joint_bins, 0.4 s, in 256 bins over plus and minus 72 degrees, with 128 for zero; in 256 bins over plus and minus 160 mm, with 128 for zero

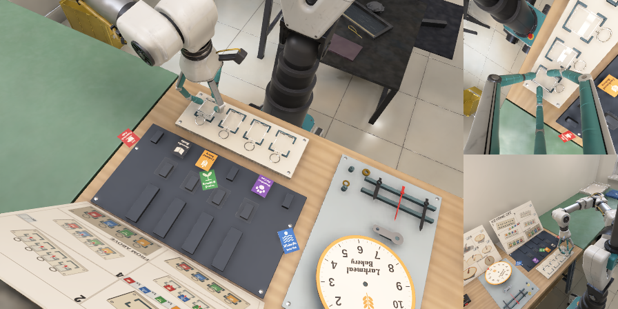R joints 93 47 -92 125 -83 91 -105, 321 -115 32, -21 -1 -98, 98 6 -21, 32, tips 0 -19 198, 22 9 199, -22 9 199. Torso joints 260. Camera 739 167 644, -45 -23 -87, -51 86 4

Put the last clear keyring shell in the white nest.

126 127 127 123 132 129 125 25 128 128 128 128 128 128 128 128 128 128
